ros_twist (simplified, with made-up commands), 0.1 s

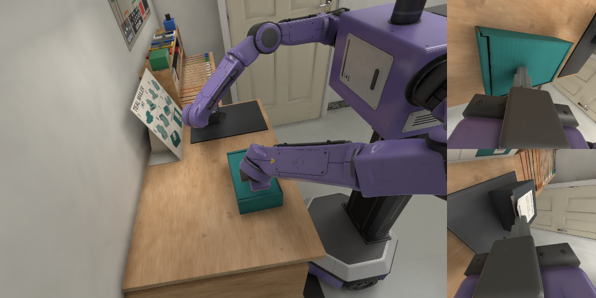R 606 -277 101, -9 -86 -50, -6 -50 87, 0. L 478 118 77, 0 -50 -86, 0 -86 50, 0. Base. Camera 552 578 642, 0 -74 -67, -98 13 -15

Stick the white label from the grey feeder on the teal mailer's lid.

right_twist: {linear: {x: 0.002, y: 0.000, z: 0.024}, angular: {x: 0.00, y: 0.00, z: 0.00}}
right_gripper: {position: 0.000}
left_twist: {linear: {x: 0.000, y: 0.000, z: 0.000}, angular: {x: 0.00, y: 0.00, z: 0.00}}
left_gripper: {position: 0.000}
cmd_vel: {linear: {x: 0.000, y: 0.000}, angular: {z: 0.00}}
